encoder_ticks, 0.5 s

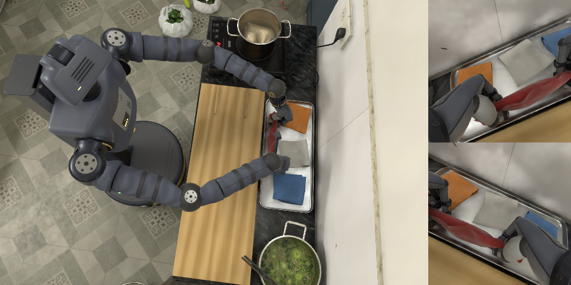R joints 80 14 -86 47 83 -60 42, 703 -59 783, -29 30 -91, 95 -1 -31, 0, tips 14 32 126, 17 49 125, 7 44 67, -10 42 60, -22 40 54. L joints 75 15 -73 43 74 -63 34, 713 92 778, -29 -30 -91, -95 1 30, 9, tips 15 -20 124, 18 -44 123, 6 -44 68, -10 -41 61, -22 -41 54. Torso joints 581. Base. Camera 473 -404 2007, -2 31 -95, 100 9 1
2954,2202,1065,2577,2988,1369,2523,0,14,32,126,17,49,125,7,44,67,-10,42,60,-22,40,54,2898,2213,1218,2541,2893,1326,2431,9,15,-20,124,18,-44,123,6,-44,68,-10,-41,61,-22,-41,54,581,0,0,2048

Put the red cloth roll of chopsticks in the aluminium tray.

2944,2197,1067,2566,2986,1378,2516,0,15,42,123,18,42,123,6,44,67,-10,42,60,-21,40,54,2891,2208,1219,2531,2891,1334,2425,8,15,-21,124,18,-42,122,6,-44,68,-10,-41,61,-21,-41,54,581,0,0,2048
